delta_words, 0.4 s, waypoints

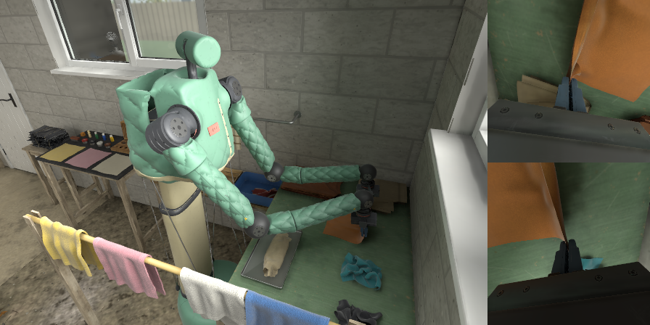R 524 1093 1044, 15 99 -7, 90 -17 -39, 3. L 616 1093 1254, 15 99 -6, -91 17 39, 3. Base. Camera 1974, -3 53 85, 100 6 0

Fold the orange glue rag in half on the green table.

R left 36 up 31 away 16 tipnear 1 tipright 1 open 1 L left 37 up 31 away 18 tipnear 1 tipright 1 open 1 B500500500
